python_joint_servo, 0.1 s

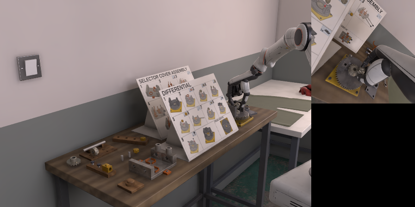R joints 34 43 72 25 53 -85, 733 -320 941, 1 0 -100, 97 23 1, 14, tips 21 43 177, 22 92 178, 10 64 89, -15 60 80, -31 60 72. Torso joints 516. Base. Camera -336 1007 1457, 77 -57 -29, -60 -80 -2
arm.servo_j([0.599, 0.751, 1.250, 0.444, 0.922, -1.485])
arm.gripper.move(0.014)
arm.move_thumb(0.021, 0.043, 0.177)
arm.move_index(0.022, 0.092, 0.178)
arm.move_middle(0.010, 0.064, 0.089)
arm.move_ring(-0.015, 0.060, 0.080)
arm.move_little(-0.031, 0.060, 0.072)
torso.move(0.516)
base.move(0.000, 0.000, 0.000)

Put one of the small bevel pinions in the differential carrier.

arm.servo_j([0.599, 0.756, 1.250, 0.447, 0.922, -1.492])
arm.gripper.move(0.000)
arm.move_thumb(0.022, 0.057, 0.173)
arm.move_index(0.024, 0.078, 0.174)
arm.move_ring(-0.015, 0.061, 0.079)
arm.move_little(-0.030, 0.059, 0.072)
